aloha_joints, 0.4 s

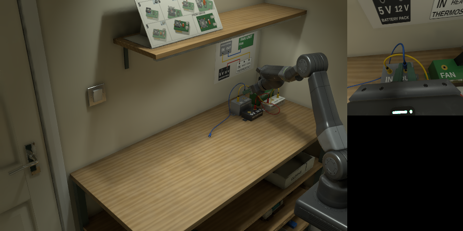R joints 25 49 59 45 29 -56, 773 -295 119, 81 0 -59, 0 -100 -1, 11. Torso joints 413. Base. Camera -373 1338 1021, 64 -60 -48, -68 -73 0
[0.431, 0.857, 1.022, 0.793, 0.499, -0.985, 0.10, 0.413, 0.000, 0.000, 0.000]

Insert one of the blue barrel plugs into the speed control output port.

[0.435, 0.879, 1.027, 0.833, 0.483, -1.031, 0.00, 0.413, 0.000, 0.000, 0.000]
